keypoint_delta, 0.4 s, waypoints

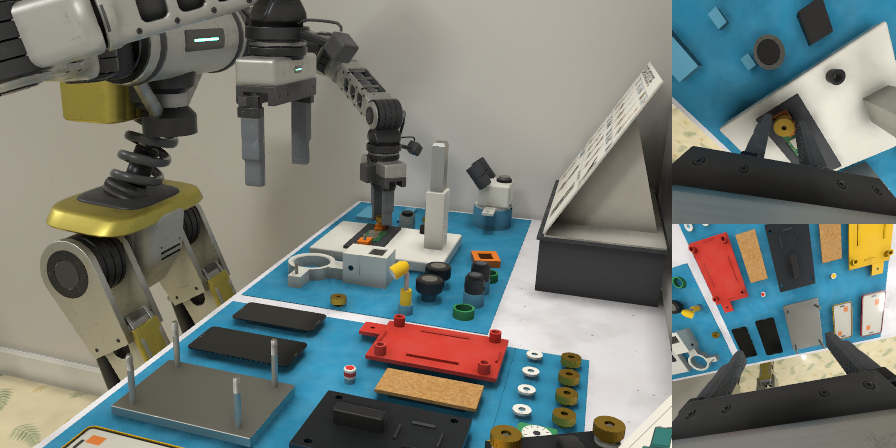R -63 174 796, 0 100 0, -36 0 -93, 110. L 98 415 1397, 0 100 0, 40 0 -92, 34. Base. Camera 1211, 0 30 96, 100 -1 0

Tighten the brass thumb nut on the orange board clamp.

R500500500 L501500499511500541487500461 B500500500
